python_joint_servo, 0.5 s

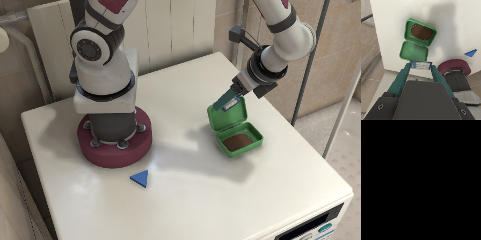R joints 15 27 117 -2 75 1, 258 3 128, -33 38 -86, -75 -66 0, 55. Camera 147 -634 710, 1 70 -71, 100 -1 -1
arm.servo_j([0.260, 0.464, 2.044, -0.043, 1.310, 0.010])
arm.gripper.move(0.055)

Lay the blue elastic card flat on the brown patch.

arm.servo_j([0.349, 0.681, 1.977, 0.138, 1.094, 0.103])
arm.gripper.move(0.053)
